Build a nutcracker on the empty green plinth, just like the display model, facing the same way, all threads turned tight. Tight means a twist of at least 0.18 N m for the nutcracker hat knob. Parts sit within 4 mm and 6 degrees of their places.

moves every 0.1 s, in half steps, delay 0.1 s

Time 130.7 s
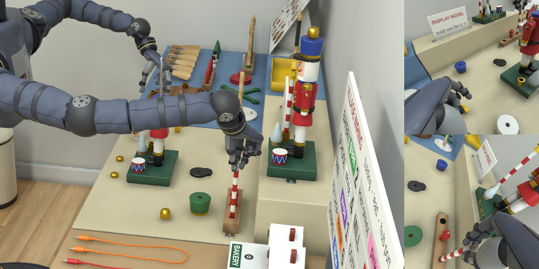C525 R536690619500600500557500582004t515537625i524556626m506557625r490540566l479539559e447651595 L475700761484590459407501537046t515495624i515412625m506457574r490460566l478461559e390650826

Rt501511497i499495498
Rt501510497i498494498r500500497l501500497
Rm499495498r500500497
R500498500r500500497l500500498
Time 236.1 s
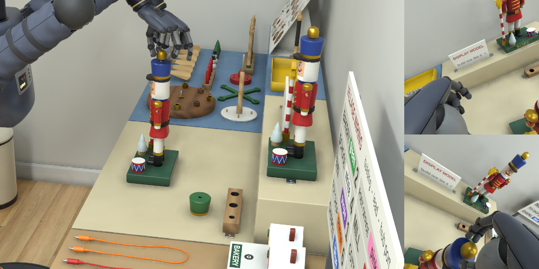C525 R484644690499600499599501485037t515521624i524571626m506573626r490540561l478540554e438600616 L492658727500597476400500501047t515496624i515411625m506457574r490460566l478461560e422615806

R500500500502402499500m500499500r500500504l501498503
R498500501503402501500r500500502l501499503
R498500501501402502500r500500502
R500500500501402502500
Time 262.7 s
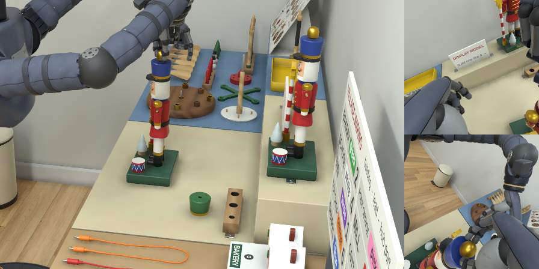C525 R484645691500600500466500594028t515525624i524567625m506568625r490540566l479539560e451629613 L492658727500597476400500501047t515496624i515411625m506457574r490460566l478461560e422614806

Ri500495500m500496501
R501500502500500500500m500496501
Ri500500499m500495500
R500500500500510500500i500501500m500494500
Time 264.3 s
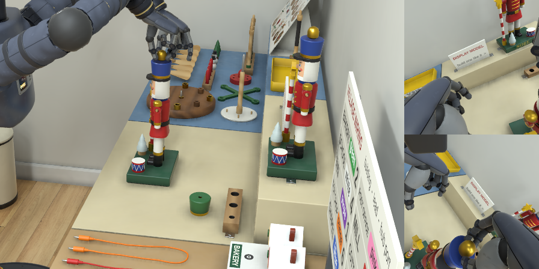C525 R484646690500600500599500513019t514527624i524563625m506559625r491540559l479540554e437600611 L492658727499597476400500501047t515496624i515411625m506457574r490460566l478461560e422615806

R500500500498600501500l500501498e493460596
R500500500498600501500
R498500501498600501500t504510498r499501499
R498500501498590501500
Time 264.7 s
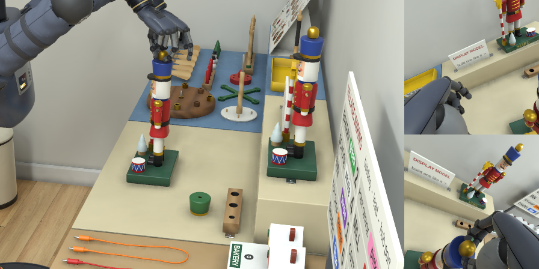C525 R484646690500600501581500442019t514527624i524563626m506559625r491541557l479541552e436595631 L492658727500597476400500501047t515496624i515411625m506457574r490460566l478461560e422615806

R498500501498572501500e514520564
R497500499498548501500r500501499l500501499
R497500499498522501500t503508498m500498499
Rt502506498i499494498m500499499l500501500
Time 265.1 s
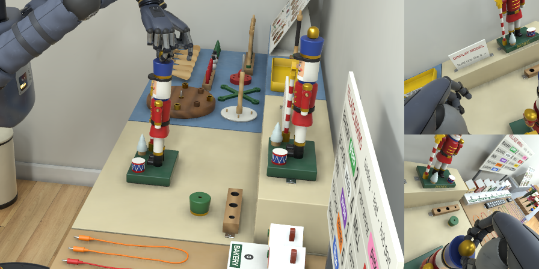C525 R484646690500600500546500411019t515527624i524563626m506559625r490542556l478541551e438597640 L492658727500597476400500501047t515496624i515411625m506457574r490460566l478461560e422615806

Rt502506499
Rm500499500
hold
hold
R500498500
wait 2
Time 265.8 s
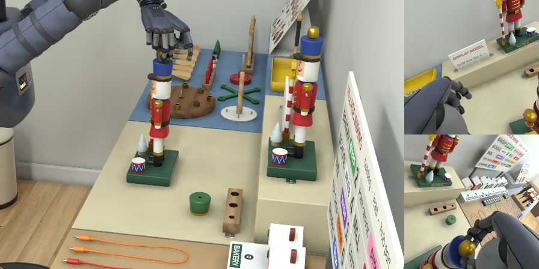C525 R484645690500600499546499411020t515526624i524563625m506559625r490542556l478542551e438598640 L492658727500597476400500501047t515496624i515411625m506457574r490460566l478461560e422615806

Rt501504499i499497499
R500498500500492500500t500501500i500499500m500499500
R500498500500470500500t500499500i500501500m500501500
R502498499502444499500t500497500i500503500m500503500e485478454
R501498497502422499500t500496500i500504500m500505500
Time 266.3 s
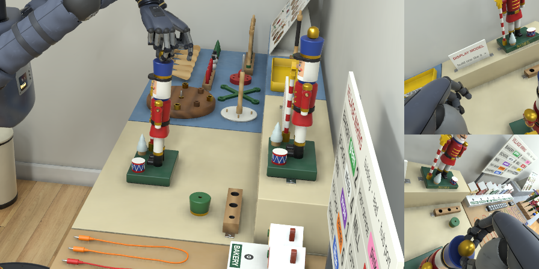C525 R485645690500600500564500424023t515525624i524565626m506560625r490542556l478542551e437595635 L492658727499597476400500501047t515496624i515411625m506457574r490460566l478461560e422615806

R499498498500408500500t500493500i500507500m500511500r500499502l500499501
R500500500501404502500t500496500m500511500r500499504l501498503
R501500502501402502500t500499500m500508500l501498506
R501502502500402500500t500502500m500503500r500499506l500499504
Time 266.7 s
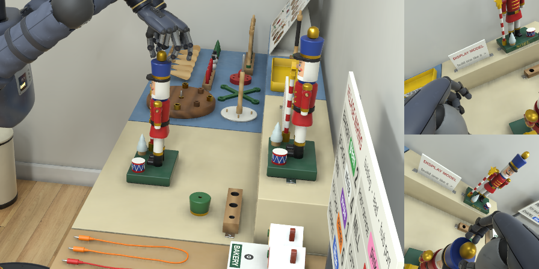C525 R484645690499600500599501486038t515520624i524572626m506572625r490541559l479540554e437599616 L492658727500597476400500501047t515496624i515411625m506457574r490460566l478461560e422615806

R500500500502402499500e509550418
R500500500503402501500r500499505l500500502
R498500501501402502500r500500502
R500502500500402500500r500500502e519566464
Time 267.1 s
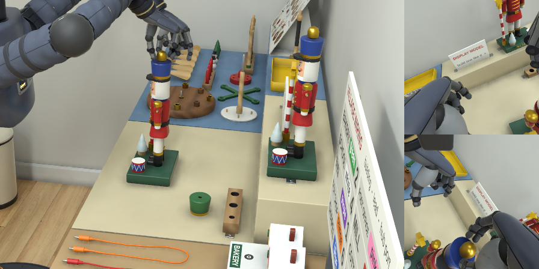C525 R484645690500600499582501557036t515521624i524572626m506573625r490540565l478540558e440611601 L491658727500597476400500501047t515496624i515411625m506457574r490460566l478461560e421615806

R501502502503400501500l500500501
R501500502503400501500
R500500500500402500500l501500501
R498500501500402500500e530538546
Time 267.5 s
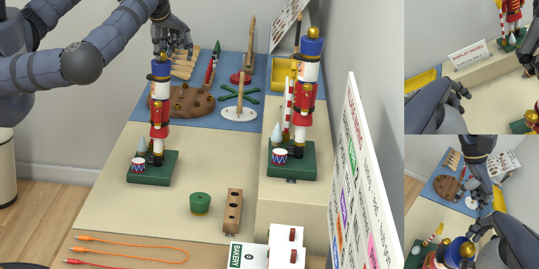C525 R484645690500600500521500598036t515521624i524572626m506573625r490540566l478540559e446625602 L492658727500597476400500501047t515496624i515411625m506457574r490460566l478461560e422614806

R498502501500404500500t500504500i499495500m500496500l501499501
R498500501500428500500t500505500i499494500m500495500
R498500501500456500500i500494500m500495500
R497500499500480500500t500504500i500494500m500495500
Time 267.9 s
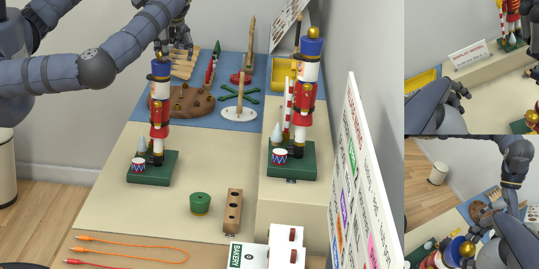C525 R484645691500600500467500594027t515525624i524567626m506568625r490540566l479539559e451629612 L492658727500597476400500501047t515496624i515411625m506457574r490460566l478461560e422615806

R499500498t500499500i500494500m500495500
Ri500494500m500495500
Ri500499499m500495500
Rm500495500
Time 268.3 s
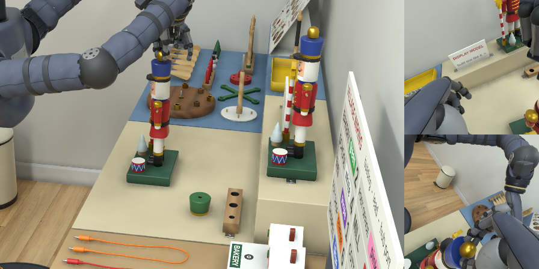C525 R484645691500600500465500594024t515524625i524562626m506562625r490540566l479539560e451629613 L492658727500597476400500501047t515496624i515411625m506457574r490460566l478461560e422615806

R500500500500504500500m500495500
R500500500500522500500t501505499i500496499m500499499
R501502497500546500500t501510498i499494499m500498498r500500498l500501498
R501502497500570500500t501512498i499493499m500497498r500500497l500500497e476478443
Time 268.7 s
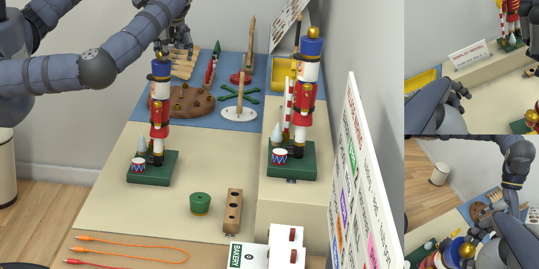C525 R484645691500600500482500598022t514525624i524562625m506561625r490540566l479539559e450629609 L492658727500597476400500501047t515496624i515411625m506457574r490460566l478461560e422615806

R501500497500588500500t502512498m500495498
R499500498500598500500i499493498r500500497l501500497
R500500500500600500500r500500497
R500500500500598500500l501501498e468434490
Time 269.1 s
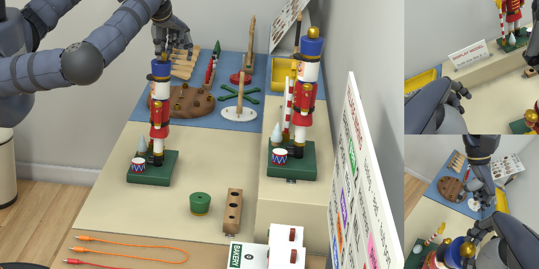C525 R484645690500600500551501586020t514526624i524561625m506561625r490540562l479539555e443619599 L491658727500597476400500501047t515496624i515411625m506457574r490460566l478461560e422615806

R502500499500598500500r500500497l500500498
R500500500500598500500
R500500500500598500500r500501497l500500498e481434553
R500500500499598498500
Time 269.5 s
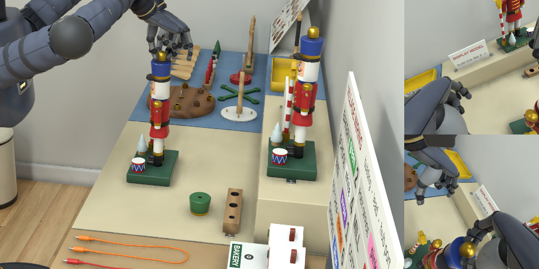C525 R484645690499600500596501529020t514526624i524561625m506561625r491540559l479539553e438605605 L492658727500597476400500501047t515496624i515411625m506457574r490460566l478461560e422615806

R502500499499600498500
R500500500500600500500t503511497r499501498l500501499e493456592
R500500500500600500500
R500500500498598501500
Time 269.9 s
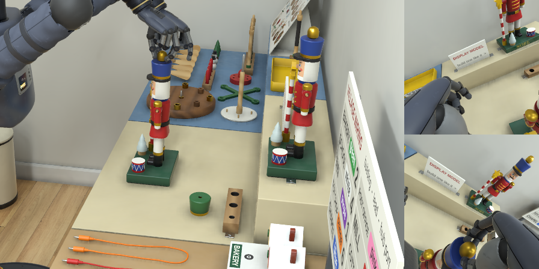C525 R485645690501600501590500456021t514526624i524561625m506561625r490542556l479541552e436595623 L492658727500597476400500501047t515496624i515411625m506457574r490460566l478461560e422614806

R498500501499596503500r500502499l500501499
R498500501501580502500e512516571
R498500501500558500500
R497500499500532500500
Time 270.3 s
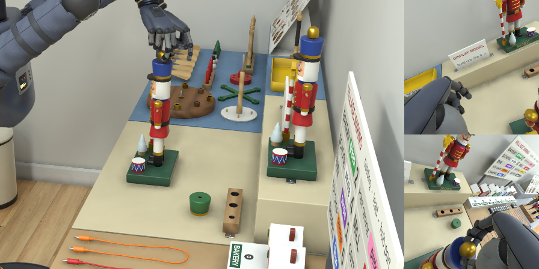C525 R485645690501600500549500413021t514526624i524561625m506561625r490543556l478542551e438597639 L492658727500597476400500501047t515496624i515411625m506457574r490460566l478461560e422614806

Rt504510498m500496498
R498500501t504508499i498495499m500497499
hold
Rt502506499i499496499m500498499
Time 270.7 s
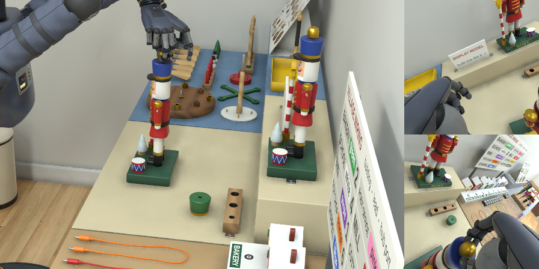C525 R484645690501600500545500411021t515525624i524562626m506561625r490543556l478542551e438598640 L492658727500597476400500501047t515496624i515411625m506457574r490460566l478461560e422614806

R500500500501498502500t500502499i500498499m500499499
R500500500501492502500t499499500i501500500m500501500
R498500501500470500500t499498500i500502500m500502500
R499500503500444500500t500497500i500503500m500504500e487480460
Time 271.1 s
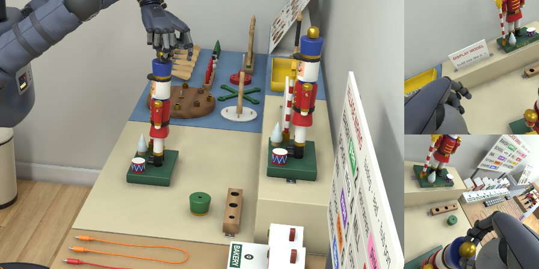C525 R484645690500600500555500416024t515524624i524563626m506562625r490543556l478542551e438597637 L492658727500597476400500501047t515496624i515411625m506457574r490460566l478461560e422614806

R500500500501422502500t500496500i500504500m500504500
R500500500500408500500t500496500i500509500m500511500r500498504l500499504e494498418
R500500500500404500500t500499500m500508500l500499503
R500500500500402500500t500501500m500505500r500498507l501498506
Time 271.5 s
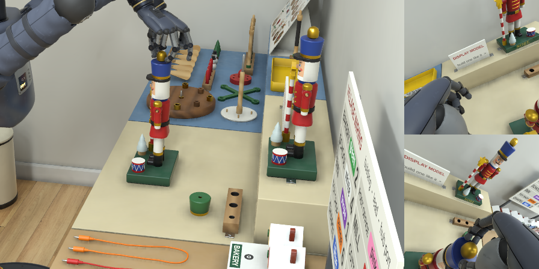C525 R484645690499600499594500467037t515520624i524571626m506572625r490542559l478541553e437597621 L491658727500597476400500501047t515496624i515411625m506457574r490460566l478461560e421615806

R500500500503402501500r500500504l500500503
R500500500503402501500r500500504l500500503
R500500500502402499500r500500502l500500502
R500500500502402499500r500500502
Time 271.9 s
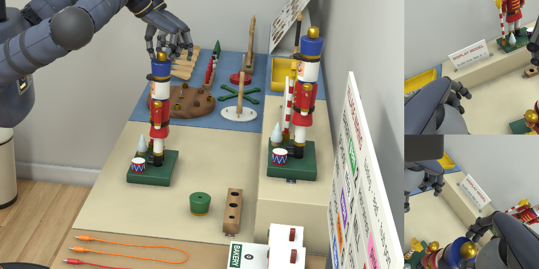C525 R484645691500600499591500541037t515521624i524573626m506572625r490541564l478540557e440608603 L492658727500597476400500501047t515496624i515411625m506457574r490460566l478461560e421615806

R500500500501402502500r500500502e520566465
R501502502501402502500l501500501
R501502502503400501500r500499501
R500502500501400502500
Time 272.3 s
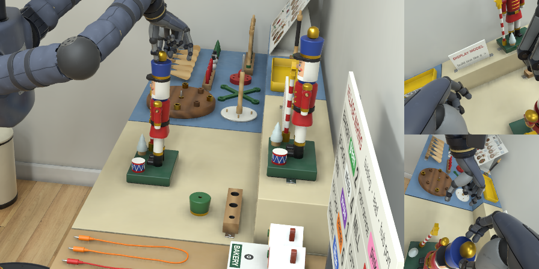C525 R484645691500600500539500592037t515521624i524573626m506572625r490541566l479540559e445623600 L492658727500597476400500501047t515496624i515411625m506457574r490460566l478461560e422614806

R500500500500402500500l500499501e531538548
R498500501500406500500t500504500i500494500m500496500
R496500502500428500500t500505500m500495500
R498500501500456500500t500505500i500493500m500495500
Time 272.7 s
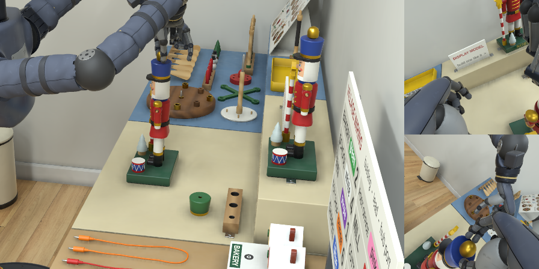C525 R484645691500600500474500596030t515524624i524568626m506569625r490540566l479539560e451629611 L492658727500597476400500501047t515496624i515411625m506457574r490460566l478461560e422614806

R500500500500480500500t500505500i500493500m500495500
Rt500499500i500493500m500495500
Ri499498499m500495500
Ri499499499m500495500
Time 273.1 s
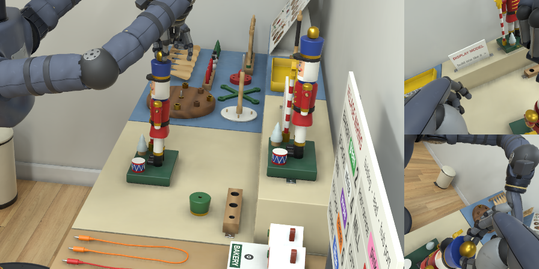C525 R484645691499600500465500594024t515524625i524563626m506563625r490540566l479539560e452630614 L492658727500597476400500501047t515496624i515411625m506457574r490460566l478461560e422614806

R500500500500500500500m500495500
R499500498500504500500t500502500i500499500m500499500
R499500498500522500500t501510498i500496499m500498498r500500499l500501499
R502500499500546500500t501517496i499493498m500495497r500500497l501500497e485486459
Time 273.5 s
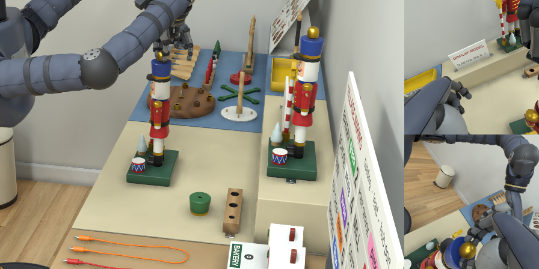C525 R484645691499600500472500596023t514524625i524563625m506562625r490540566l479539559e451630612 L492658727500597476400500501047t515496624i515411625m506457574r490460566l478461560e422614806

R502500499500570500500t502519495i499491497m499492496l501500497
R499500498500586500500r500500497l501501497
R499500498500592500500t503518495i498490497m499491496r500500497l501501497
R500500500500594500500t504519495m500491497r500500497
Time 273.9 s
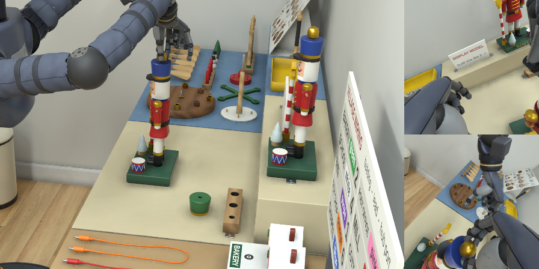C525 R484646691499600500532501595020t514527624i524562625m506561624r490540562l479540556e446624601 L492658727500597476400500501047t515496624i515411625m506457574r490460566l478461560e422614806

R501500502500596500500t504520495i498489497r500500497l500500498e469436487
R500500500500590500500r500500497l500500498
R500500500500566500500t504520494l500500498
R501500502500540500500
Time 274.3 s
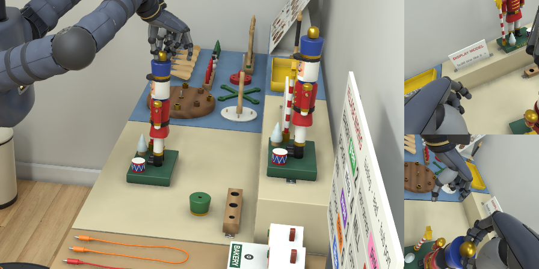C525 R484645691499600500581500558019t514527624i525562626m506560625r491540559l479540553e440612600 L491658727500597476400500501047t515496624i515411625m506457574r490460566l478461560e422614806

R501500502500518500500i497489496r500501498l500501499
R500500500
hold
Rr499501499l500501499
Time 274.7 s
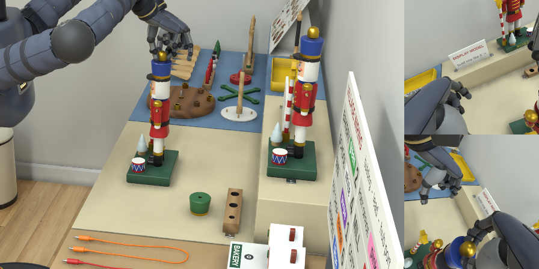C525 R484645691500600500586500552020t514527624i524562625m506560625r491541557l479541552e440610601 L492658727500597476400500501047t515496624i515411625m506457574r490460566l478461560e422614806

R500500500500502500500
R500500500500512500500
R499500498497526499500t504520494r500502499
R497500499498558501500e488456538
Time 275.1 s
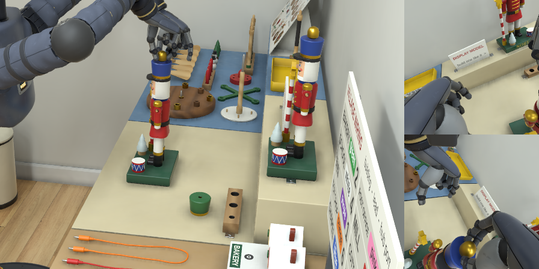C525 R484646690500600500590500543020t514527624i524562625m506560625r490542556l478542551e439609603 L492658727500597476400500501047t515496624i515411625m506457574r490460566l478461560e422614806

R500500500500590500500
R500500500499604498500
R500500500497602499500e491456593
R500500500498574501500
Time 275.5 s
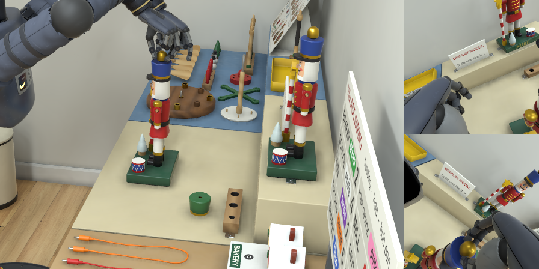C525 R484646690500600500596500473020t514527624i524562625m506560625r490543556l478542551e437598619 L491658727500597476400500501047t515496624i515411625m506457574r490460566l478461560e422615806

R500500500500542500500
R499500498500518500500
hold
hold
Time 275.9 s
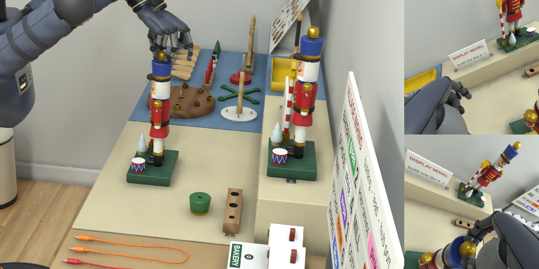C525 R484646690500600500589500455020t514527624i524562625m506560625r490543556l478542551e437596624 L492658727500597476400500501047t515496624i515411625m506457574r490460566l478461560e422615806

hold
Rt504515496i498491497m500494497
R500500500500496500500t501505499i499497499m500498499
R500500500500492500500t500499500i500501500m500501500
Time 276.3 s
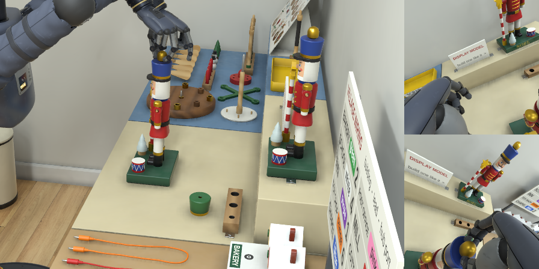C525 R484646690500600500590500456020t514526624i524562626m506561625r490543556l478542551e437596624 L492658727500597476400500501047t515496624i515411625m506457574r490460566l478461560e422615806

R501500502500488500500t500498500i500502500m500502500
R501500502500466500500t500497500i500503500m500503500
R501500502500442500500t500496500i500504500m500504500e502514447
R499500498500434500500t500494500i500508500m500511500r500498504l500498504
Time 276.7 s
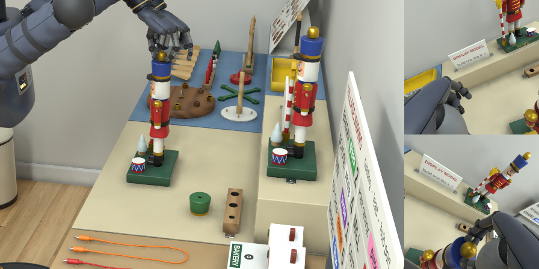C525 R484646691500600500598500481027t514523624i524566626m506564625r490543556l478542551e437598617 L492658727500597476400500501047t515496624i515411625m506457574r490460566l478461560e422615806

R499500498500432500500t500497500m500509500r500499503l500499503
R500500500500432500500t501500500r500498506l501498506
R501500502501432502500m500501500e506538448
R501500502501432502500l500500503
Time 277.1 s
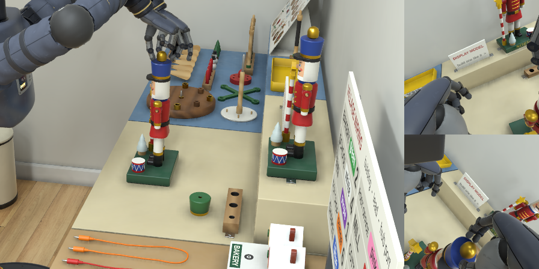C525 R484646691500600499595501532037t515520624i524572626m506573625r490541562l479539557e439606605 L492658727500597476400500501047t515496624i515411625m506457574r490460566l478461560e422614806

R500498500502434499500t500505500i500495500m500496500r500500504l500500503
R499498498502450499500t500505500i500494500m500495500r500500504
R499500498500468500500t500505500i500494500m500495500
R498500501500484500500t500504500i500494500m500495500
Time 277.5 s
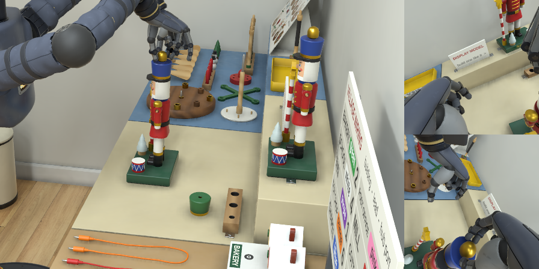C525 R484645690500600499576500565028t515525624i524567626m506568625r490540566l479539560e441613600 L492658727500597476400500501047t515496624i515411625m506457574r490460566l478461560e422614806

Rt500501500i500494500m500495500
Rt500499500i500494500m500495500
Ri500499500m500495500
Rm500495500
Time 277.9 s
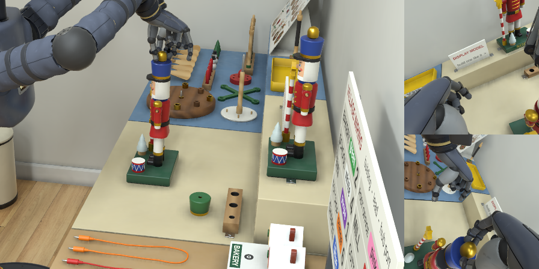C525 R484645691500600500574500567024t515524625i524563626m506562626r490540566l479539560e441614599 L492658727500597476400500501047t515496624i515411625m506457574r490460566l478461560e422614806

Ri500501499m500498500
R500500500t501513497i499492498m500496498r500500499l500500499
Rt502522494i498487497m500492496r500500497l501500497
R500500500500510500500t501516496i499491498m500494497
R500500500500526500500t501517496i498491497m500493497r500500497e490476508
R500502500500554500500t502520494i498489496m499492496r500500497l501500498
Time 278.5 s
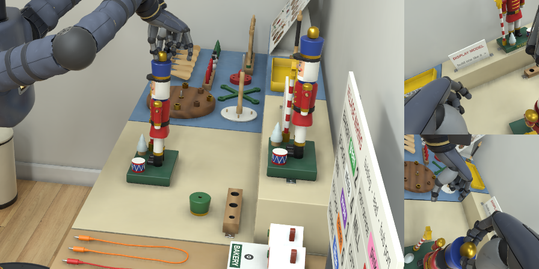C525 R484645691500600500578500562020t514526624i524561626m506561625r490540563l479539557e440612600 L492658727500597476400500501047t515496624i515411625m506457574r490460566l478461560e422614806

R499502498500580500500t504522493m499490495l500500498
R499500498498590501500t505524493i498488496r500500497l500500498
R500500500498588501500t505526491i497487495m500488494r500500497l500500498e488448570
R502500499499566498500t506529490i497485495m500487494l500501498
